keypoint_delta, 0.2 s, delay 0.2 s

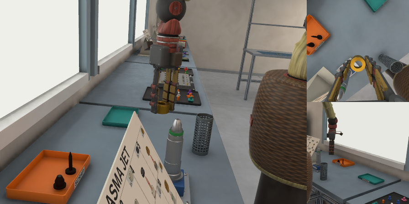R 45 263 774, 0 100 1, 70 0 71, 48. Camera 460, 2 31 95, 100 -8 0

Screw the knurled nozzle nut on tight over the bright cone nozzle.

R523439409545500489457500510
